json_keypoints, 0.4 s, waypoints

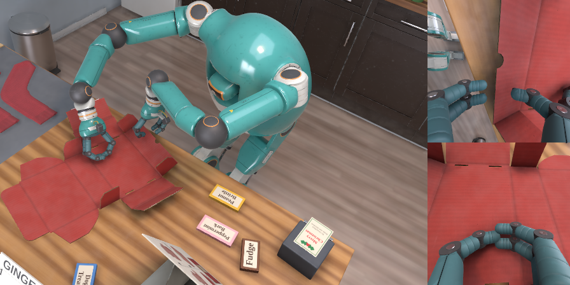R 601 -63 9, 6 61 -79, 100 2 9, 0, tips 0 -7 128, 12 3 130, -12 1 127. L 416 -63 30, 13 -1 -99, 99 2 13, 36, tips 0 27 129, 12 -26 131, -12 -26 130. Base. Camera 1001 817 1128, -50 -48 -72, -77 63 12
{"right": {"points": [594.1, -136.9, 103.4, 590.9, -63.4, 8.1, 610.8, -63.0, 9.9], "thumb": [0.0, -6.8, 127.9], "index": [11.5, 2.6, 130.1], "middle": [-11.5, 1.1, 127.0]}, "left": {"points": [399.9, -62.7, 148.8, 443.1, -62.7, 33.5, 388.0, -64.0, 26.3], "thumb": [0.0, 27.0, 129.3], "index": [11.5, -25.7, 130.7], "middle": [-11.5, -25.6, 130.4]}, "base": [0.0, 0.0, 0.000]}

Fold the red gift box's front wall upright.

{"right": {"points": [593.6, -138.4, 94.5, 589.4, -65.0, -1.0, 609.4, -64.6, 0.6], "thumb": [0.0, -5.6, 128.8], "index": [11.5, 2.9, 129.9], "middle": [-11.5, 2.1, 130.2]}, "left": {"points": [401.1, -62.4, 138.2, 444.2, -62.5, 22.9, 389.3, -63.8, 15.7], "thumb": [0.0, 26.9, 129.3], "index": [11.5, -25.7, 130.2], "middle": [-11.5, -26.2, 129.9]}}
